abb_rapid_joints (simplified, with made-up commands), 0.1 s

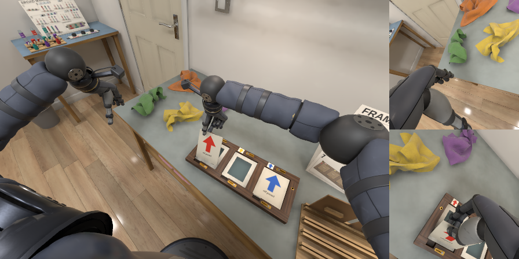R joints 85 -3 -92 72 71 -85 93, 521 128 133, -35 14 -92, 90 -23 -38, 0, tips 15 40 124, 23 53 125, 6 53 125, -10 42 56, -22 41 51. L joints 1 74 16 123 63 -95 48, 423 436 227, -14 -6 -99, -90 -40 15, 96, tips 15 12 123, 21 -106 124, 4 -106 125, -13 -107 122, -28 -104 102. Torso joints 663. Base. Camera 123 28 612, 62 23 -75, 35 -94 0
T_ROB_R: MoveAbsJ [84.8,-3.5,-92.4,72.0,70.9,-84.5,92.8], v10, fine, tool0;
T_ROB_R: g_MoveTo 0.0;
T_ROB_R: Set_thumb [15.0,39.9,123.8];
T_ROB_R: Set_index [23.1,53.4,125.3];
T_ROB_R: Set_middle [5.9,53.1,124.8];
T_ROB_R: Set_ring [-10.0,42.2,56.2];
T_ROB_R: Set_little [-21.7,41.4,51.2];
T_ROB_L: MoveAbsJ [1.3,73.9,15.6,122.6,62.5,-94.8,47.9], v10, fine, tool0;
T_ROB_L: g_MoveTo 96.0;
T_ROB_L: Set_thumb [15.1,12.0,123.1];
T_ROB_L: Set_index [21.1,-105.7,124.2];
T_ROB_L: Set_middle [4.0,-106.2,125.3];
T_ROB_L: Set_ring [-12.5,-106.9,121.5];
T_ROB_L: Set_little [-28.1,-104.4,102.2];
Set_torso [663.2];
Set_base [0.0,0.0,0.0];

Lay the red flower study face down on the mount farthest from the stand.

T_ROB_R: MoveAbsJ [84.0,-0.5,-91.7,76.3,69.7,-82.9,96.1], v200, fine, tool0;
T_ROB_R: Set_thumb [14.9,50.9,119.8];
T_ROB_R: Set_index [22.5,47.1,122.9];
T_ROB_R: Set_middle [5.5,46.5,121.2];
T_ROB_R: Set_ring [-10.0,43.2,55.2];
T_ROB_R: Set_little [-21.0,40.6,51.8];
T_ROB_L: MoveAbsJ [1.4,74.0,15.5,122.7,62.6,-94.8,48.0], v10, fine, tool0;
Set_base [0.2,0.0,0.0];
